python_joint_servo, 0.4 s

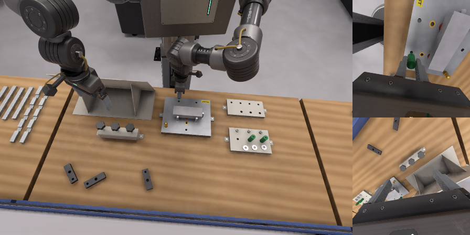R joints 134 49 -133 124 -69 19 -167, 431 -360 333, 0 0 -100, -56 -83 0, 110. L joints 83 -18 -116 116 -71 -16 122, 261 -35 95, 0 0 -100, 98 -18 0, 21. Torso joints 879. Base. Camera 811 -139 857, -47 8 -88, 11 99 3
right.servo_j([2.344, 0.858, -2.319, 2.173, -1.200, 0.324, -2.922])
right.gripper.move(0.110)
left.servo_j([1.455, -0.309, -2.027, 2.026, -1.235, -0.283, 2.128])
left.gripper.move(0.021)
torso.move(0.879)
base.move(0.000, 0.000, 0.000)

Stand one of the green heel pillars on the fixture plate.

right.servo_j([2.344, 0.858, -2.319, 2.174, -1.200, 0.324, -2.921])
left.servo_j([1.389, -0.304, -2.082, 1.956, -1.206, -0.331, 2.059])
left.gripper.move(0.000)
